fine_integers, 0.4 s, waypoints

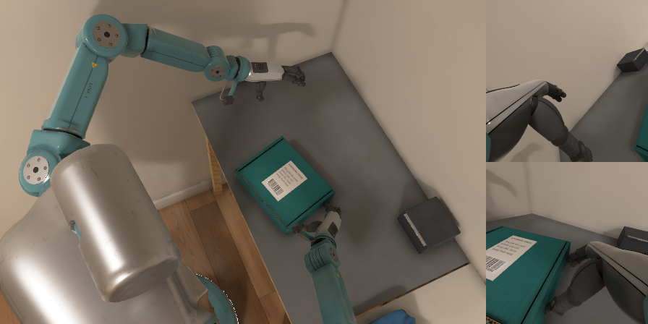R 516 -117 39, 7 57 -82, 99 -13 0, 90, tips 15 -5 124, 21 100 126, 4 99 126. L 649 169 247, 35 -25 -90, -75 51 -43, 96, tips 15 15 121, 21 -109 123, 4 -109 124. Base. Camera 89 -273 1254, 30 32 -90, 73 -68 0
51626,-11673,3905,-20090,-17582,-6304,8974,1479,-539,12428,2105,9951,12551,364,9920,12561,64914,16918,24661,-13470,25529,-5751,9600,1498,1505,12113,2111,-10863,12251,380,-10920,12353,0,0,0

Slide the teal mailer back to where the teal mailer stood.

51728,-10980,3791,-20130,-17541,-6320,8931,1506,-516,12502,2100,9947,12552,369,9937,12560,64895,16895,24648,-13455,25536,-5736,9600,1473,1528,12114,2106,-10867,12248,385,-10924,12348,6,-1,0
